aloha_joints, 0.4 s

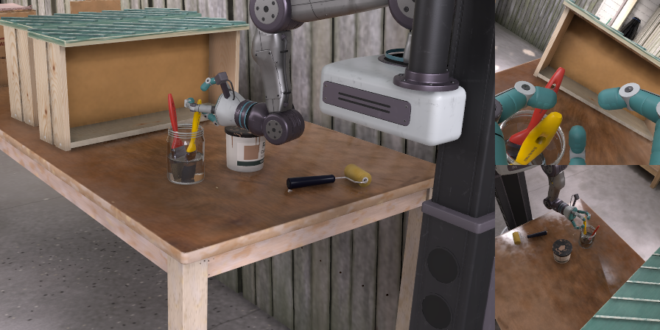R joints -14 92 102 -109 90, 544 125 186, 97 25 8, 25 -97 1, 38, tips 0 -26 111, 22 13 111, -22 13 111. Torso joints 743. Camera -637 923 524, 74 -59 -32, -62 -79 3
[-0.250, 1.603, 1.780, -1.896, 1.563, 0.32, 0.000, -0.026, 0.111, 0.022, 0.013, 0.111, -0.022, 0.013, 0.111, 0.743]

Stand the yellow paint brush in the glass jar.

[-0.249, 1.314, 2.143, -1.839, 1.561, 0.47, 0.000, -0.035, 0.115, 0.032, 0.018, 0.117, -0.032, 0.018, 0.117, 0.743]
